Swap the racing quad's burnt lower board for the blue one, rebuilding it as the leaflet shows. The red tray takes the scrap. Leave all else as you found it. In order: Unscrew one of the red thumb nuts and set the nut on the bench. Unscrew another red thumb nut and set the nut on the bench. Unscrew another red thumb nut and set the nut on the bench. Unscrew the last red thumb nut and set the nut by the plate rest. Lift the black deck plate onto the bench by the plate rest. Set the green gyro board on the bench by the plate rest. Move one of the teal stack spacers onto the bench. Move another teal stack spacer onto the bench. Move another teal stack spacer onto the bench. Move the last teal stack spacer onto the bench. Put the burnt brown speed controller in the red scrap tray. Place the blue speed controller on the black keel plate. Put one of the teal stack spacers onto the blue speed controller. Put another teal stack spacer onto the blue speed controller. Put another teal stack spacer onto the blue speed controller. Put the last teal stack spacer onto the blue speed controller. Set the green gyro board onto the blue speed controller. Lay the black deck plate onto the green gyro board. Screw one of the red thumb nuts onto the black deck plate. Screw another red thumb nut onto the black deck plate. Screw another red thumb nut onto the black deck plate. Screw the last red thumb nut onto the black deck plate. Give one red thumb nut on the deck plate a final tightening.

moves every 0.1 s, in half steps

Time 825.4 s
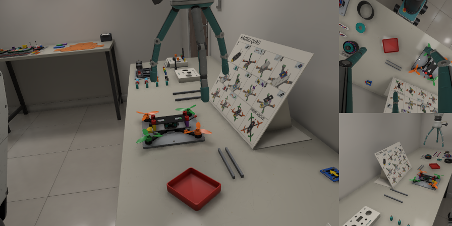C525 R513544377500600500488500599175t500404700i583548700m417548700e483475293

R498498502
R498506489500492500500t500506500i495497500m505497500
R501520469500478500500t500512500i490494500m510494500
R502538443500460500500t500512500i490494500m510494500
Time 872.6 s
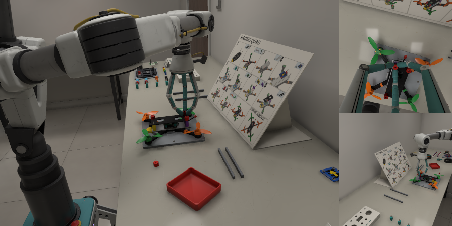C525 R509595448500600501499501400009t500489699i509505699m490505699e474520366

R498498502500348500500e502516498
R498498502498350500500
R496498501500348500500
R496498501500348500500
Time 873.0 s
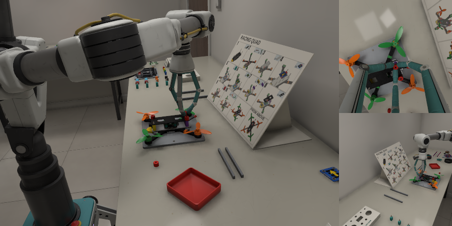C525 R509595448499600500577501437009t500490699i509506699m490506699e475523366

R498496500500348500500
R498496500500350498500e502512498
R498496502500350498500
R498496502500358498500
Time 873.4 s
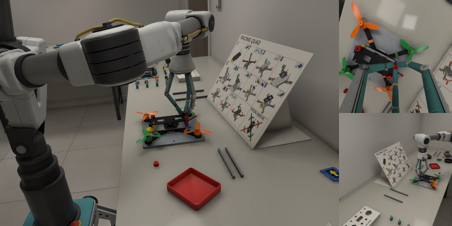C525 R509595448500600501598500520009t500490699i509505699m490506699e475525365

R500496502500398500500
R498496502498446500500
hold
R498498502
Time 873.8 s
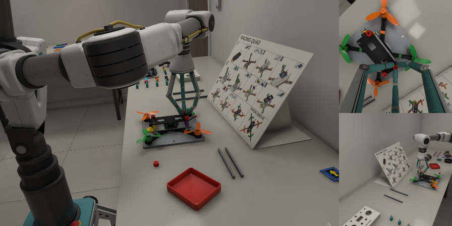C525 R509595448500600500586500551009t500490699i509506699m490506699e475526365

R498498502500498500500
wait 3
Rt500505498i494496497m508496497
Rt500501500i500500501m500500501
Rt500499500i501500500m499500500
Rt500498500i501501500m499501500
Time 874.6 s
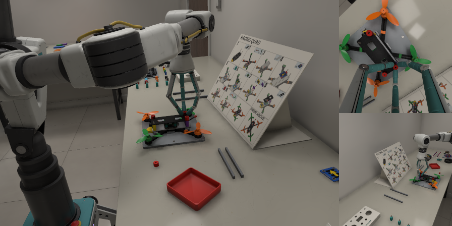C525 R509595448500600500585500552013t500488699i511507700m488507700e476526365

Ri502501499m499501499
Rt500497500m498501500
Rt500497500i503502500m497502500
Rt500497500m498501500
Rt500498500
Ri501500500
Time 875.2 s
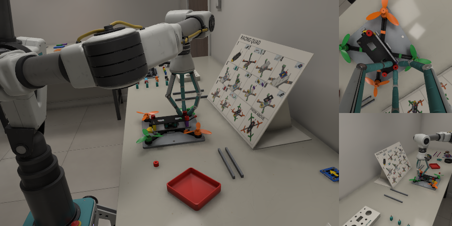C525 R509595448500600500585500552020t500484699i514509699m485508700e476526365

R498496502500528500500t500499500
R498496502500574500500e498492500
R498496502500618500500
R498498502500640500500
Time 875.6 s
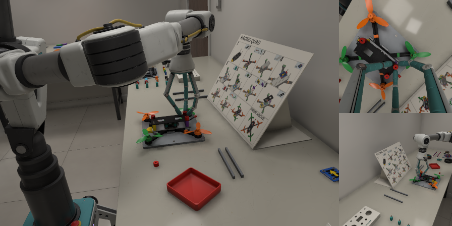C525 R509595448500600500598500520021t500483699i514508699m485508700e475525365

R498498502500648500500
R500498502500650500500e498488500
R498498502500652500500
R498498502500652500500
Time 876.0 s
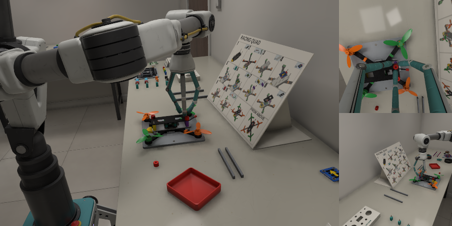C525 R509595448500600500578500438021t500483699i514508699m485508700e475523366

R498498502500652500500
R498498502500652500500e498488502
R498498502500650500500
R498496502500650500500
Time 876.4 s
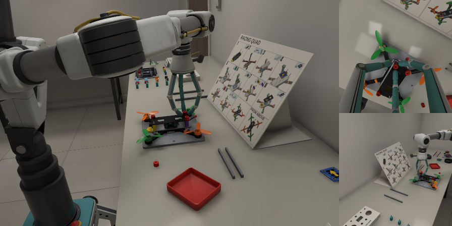C525 R509595448500600500501500400021t500483699i514508699m485508700e475521366

R498498502500650500500e496486499
R498498502500652500500
R498498502500652500500
R498498502500652500500e496486499
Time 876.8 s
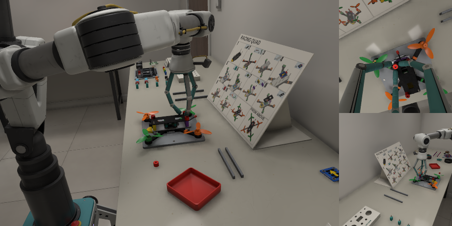C525 R509595448500600500423500437021t500483699i514508699m485508700e474518366

R498498502500650500500
R498498502500650500500
R497496503500650500500e497484503
R498496502500652502500
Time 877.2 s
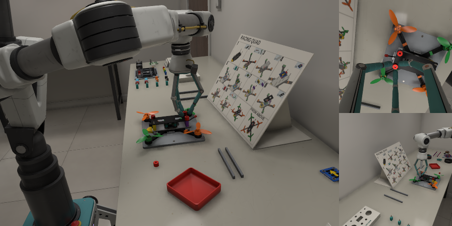C525 R509595448500600500402500520021t500483699i514508699m485508700e473515366

R498496502500652502500e495480503
R498498502500652500500
R498498502500652500500
R498498502500652500500e493478503
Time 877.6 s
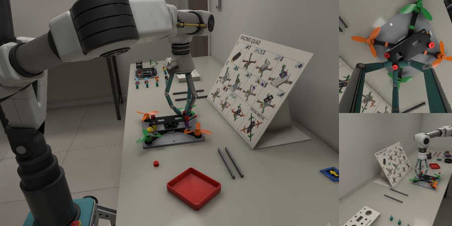C525 R509595448500600500454500589021t500483699i514508699m485508700e472511367

R498498502500624500500
R498498502500576500500
hold
R498498502500510500500
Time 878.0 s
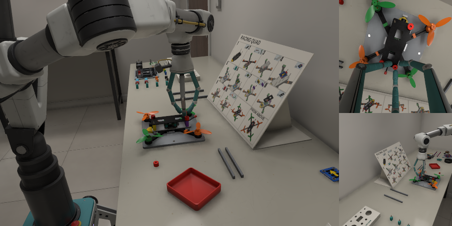C525 R509595448500600500507500600021t500483699i514508699m485508700e472508368

hold
hold
Rt500503500i498499500m503499500
Rt500505500i496498500m505498500
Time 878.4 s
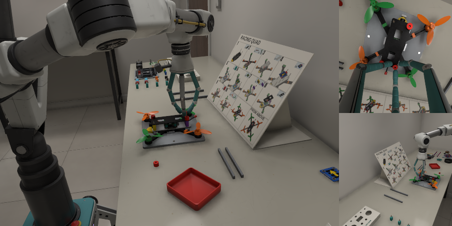C525 R509595448500600500509500600018t500485699i513508699m487508700e472508368

Rt500505500i496498500m505497500
Rt500505500i496498500m505497500
Rt500501500i496498500m500500499
Rt500500499i496498500m500500499
R498498502t500504499i498498499m505497498
Rt500509498i493496497m511493497
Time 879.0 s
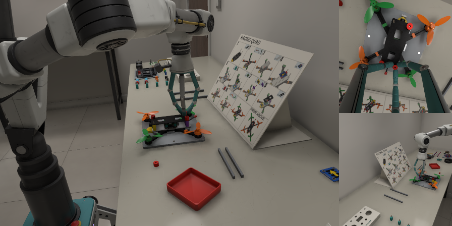C525 R509595448500600500509500600012t500487699i509506700m488507700e472508368

R500498502500492500500t500507498i495497497m510494497
R498498502500450500500t500507498i493496497m510494497
R498498502500402500500
R498498502500368500500
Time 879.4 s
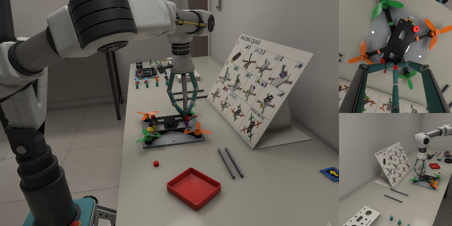C525 R509595448500600500485500599010t500489700i509506699m489506700e472510367

R498496502500354500500e506526493
R498498502500350498500t500508497i492495497m511494496
R498498502500348498500t500509497i490494496m512493495
R498498502500348498500t500510497i489494496m513492495e504522493
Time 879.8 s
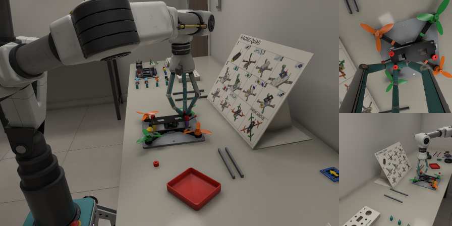C525 R509595448500600501415499552010t500489699i509505699m489506700e473514366

R498496502498350500500t500509497
R498498502498350498500
R497498503500350498500
R498498502500348500500e503520495
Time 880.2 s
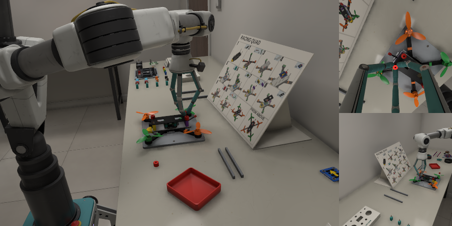C525 R509595448500600500406500467010t500489699i509505699m489506700e474517366

R498496502500348500500
R498496502498348500500
R496498501500348498500
R496498501500348498500e502514498
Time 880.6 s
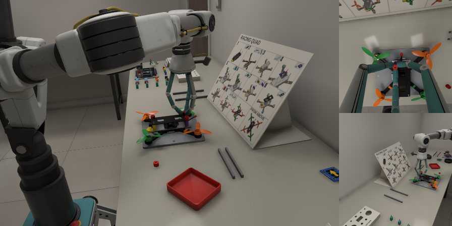C525 R509595448500600500467500406010t500489699i509505699m490506700e474520366

R496498501500348498500
R498496502498350500500
R498498502500350500500
R498498502500350500500
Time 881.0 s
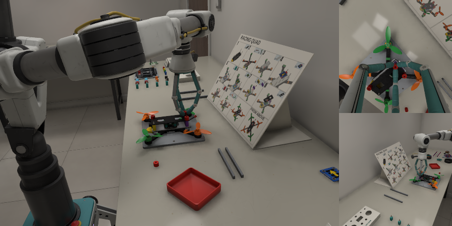C525 R509595448500600500552500415010t500489699i509505699m490506700e475522366

R498498502500348500500e501514496
R498496502500348498500
R498498502500348498500
R498498502500348498500
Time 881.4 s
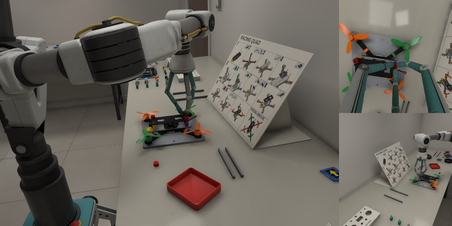C525 R509595448500600501599500487010t500489699i509505699m490506700e475525365

R498498502500358500500
R498496502498398500500
Re500500500
Rt500508498i490495496m510494496
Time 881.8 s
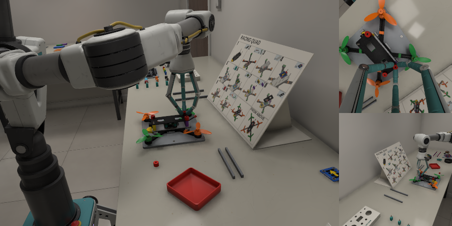C525 R509595448500600500587500550010t500489699i509505699m490506700e475526365

R498498502500496500500t500506498i492496497m509495497
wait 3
Rt500503499i496498498m505497498
Rt500500501i499500500m500499500
Rt500499500i501500500m499500500
Rt500498500i501501500m499501500
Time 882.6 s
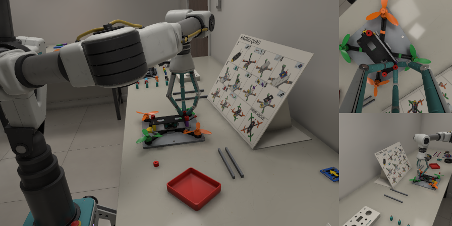C525 R509595448499600500586500552014t500487700i511506700m488507700e475526365

Rt500498499i502501500m498501500
Rt500497500i502501500m498502500
Rt500497500i504502500m497502500
Rm498501499
hold
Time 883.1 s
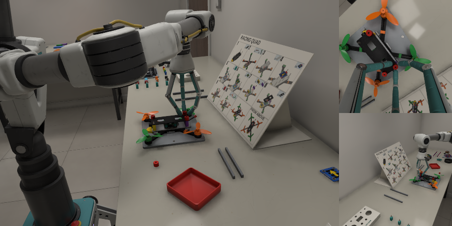C525 R509595448499600500586500552021t500483700i515508700m485509700e475526365

hold
R498496502500526500500
R498496502500574500500
R498498502500618500500
R498498502500642500500e498490500
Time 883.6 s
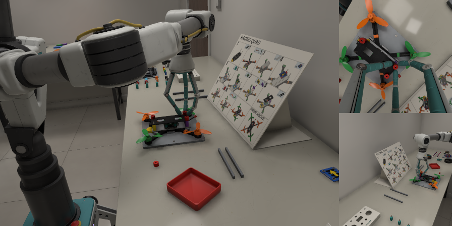C525 R509595448499600501598500520022t500483700i515509700m485509699e475526365

R498498502500648500500
R498496502500650500500
R498498502500650500500
R500498502500652500500e498488500
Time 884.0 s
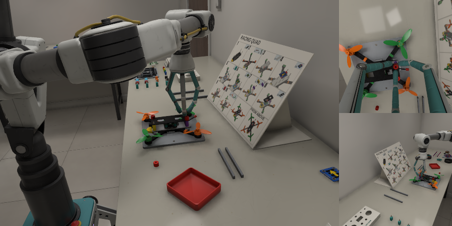C525 R509595448500600500578501438022t500483700i515509700m485509699e475523365

R500498502500652500500
R498496502500652500500
R496498501500650500500e497490497
R498498502500650500500
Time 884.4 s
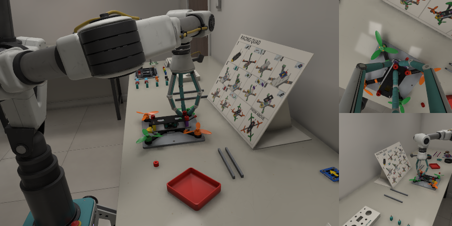C525 R509595448500600500501500400022t500483700i515509700m485509699e475521365

R498498502500650500500e496486499
R498498502500652500500
R498498502500652500500
R497498503500652500500e496482501
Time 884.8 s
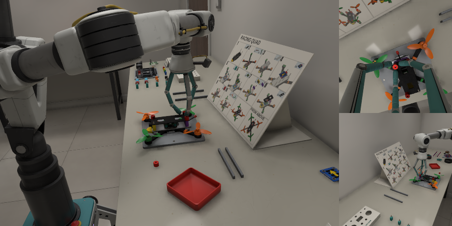C525 R509595448500600500423500437022t500483700i515509700m485509699e474518366

R497496503500650500500
R498496502500650500500
R498498502500650500500
R498498500500652502500e496484501
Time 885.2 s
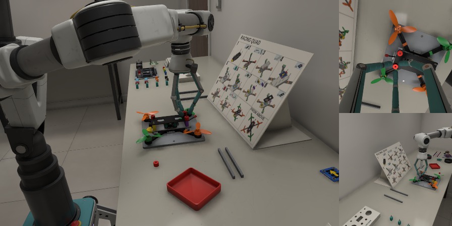C525 R509595448500600500402500520022t500483700i515509700m485509699e473515366

R498498502500652502500
R498498502500652500500
R498498502500652500500e495478505
R498498502500650500500
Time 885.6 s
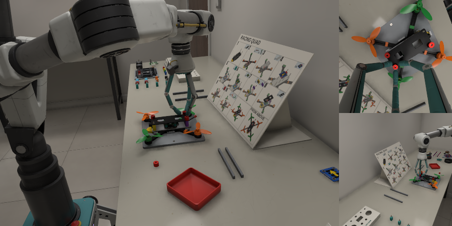C525 R509595448500600500454500589022t500483700i515509700m485509699e472511367

R498496502500624500500
R498498502500576500500
R498498502500534500500
hold
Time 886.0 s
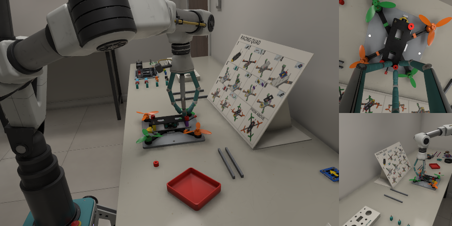C525 R509595448500600500508500600022t500483700i515509700m485509699e472509368

hold
hold
Rt500504500i497498500m502499500
Rt500506500i495497500m504497500
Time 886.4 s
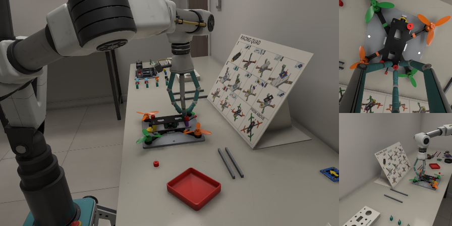C525 R509595448500600500509500600018t500485700i514508700m486508699e472509368

Rt500506500
Rt500506500i495497500m504498500
Rt500501500i495497500m501500500
Rt500504499i497498499m503498499
Rt500508497i492495496m509495497
hold
R500498502500492500500t500508497i492495496m508495497
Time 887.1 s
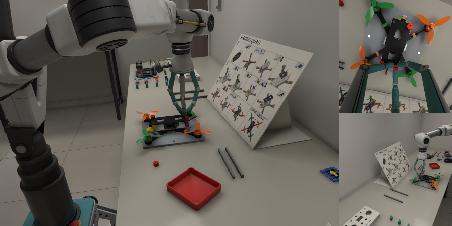C525 R509595448500600500508500600010t500489700i510506700m489506700e472509368

R497498503500450500500
R497498503500404500500
R498498502500368498500
R498498502500354498500i491494497m510497497e506524493
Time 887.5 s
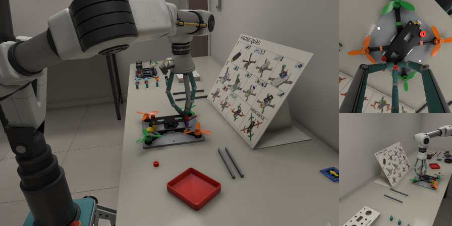C525 R509595448500600500465499594010t500489700i509506699m489505700e472511367

R498496502500350498500t500509497i490494496m511496496
R498498502500348500500t500510496i489493495m512495495
R498498502498348500500
R497496503498348500500e503520495
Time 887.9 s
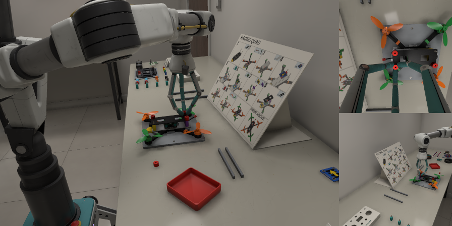C525 R509595448500600501405499532010t500490699i509506699m489506699e473515366

R497496503500350498500i490492496
R498496502500350500500
R498498502500350500500
R498498502500348500500e503516497
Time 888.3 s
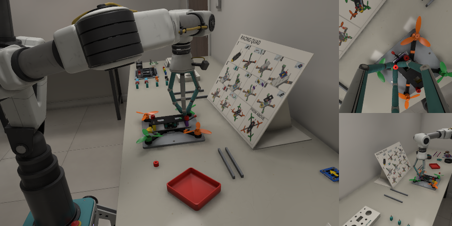C525 R509595448499600501415500447010t500489699i510505699m489505699e474518366

R496498501500348498500
R496496501500348498500
R498496502500348498500
R498496502500348500500
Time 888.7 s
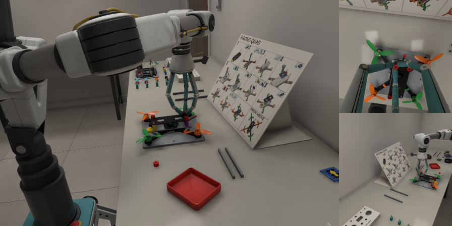C525 R509595448500600501488501401010t500490699i510505700m490506699e474521366

R498496502500350498500e502514498
R498496502500350498500
R498496502500350498500t500509497i488492495m511496496
R498498502498348500500
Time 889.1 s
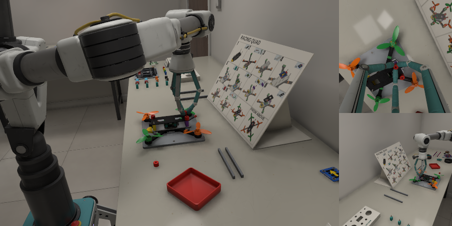C525 R509595448500600501570501428010t500490699i510505700m490506699e475523365

R498498502498348500500
R498496502500348500500e502510500
R498496502500348500500
R498496502500358500500
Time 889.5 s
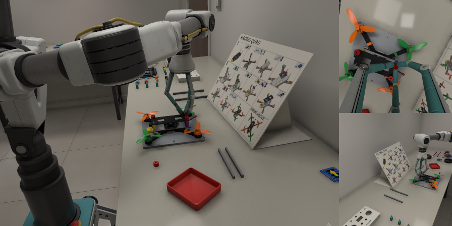C525 R509595448499600500600501509010t500490699i510505700m490506699e475525365

R498498502500398498500
hold
hold
R498496502500496500500
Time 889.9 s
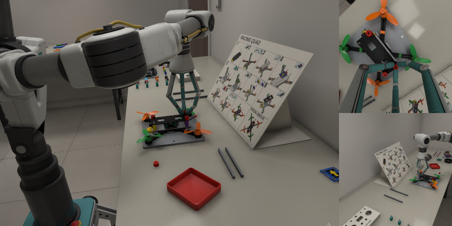C525 R509595448500600501586500551010t500490699i510505700m490506699e475526365

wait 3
Rt500504499i494496498m505497499
Rt500499500i500500501m501500500
Ri501500500m499500500
Rt500499500i501501500m499501500
Rt500498499i502501499m498501499
Rt500497500
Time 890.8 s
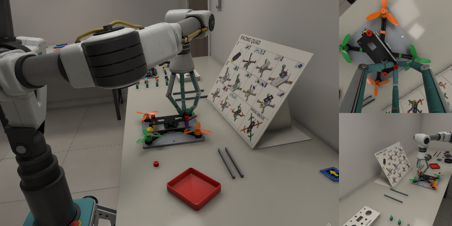C525 R509595448500600501586500552014t500487699i512507700m488507699e475526365

Rt500496500i503502500m498501500
hold
R498498502498526500500t500498500
R498498502500574500500
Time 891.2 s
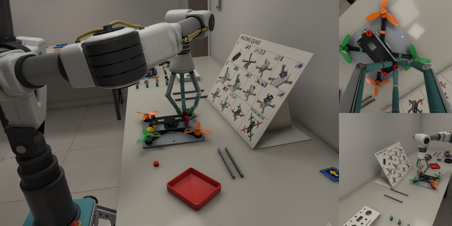C525 R509595448500600501587500549020t500483699i515508700m486508699e475526365

R500498502500618500500e500492502
R498498502500642500500m499500500
R498498502500648500500
R498498502500650500500e498490500
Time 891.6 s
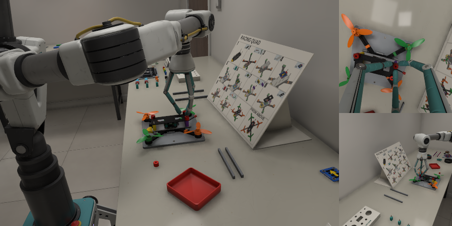C525 R509595448500600500597500477021t500483699i515509700m485508699e475524365

R498498502500650500500
R498498502500652500500
R498496502500652500500e497488497
R498496502502652500500
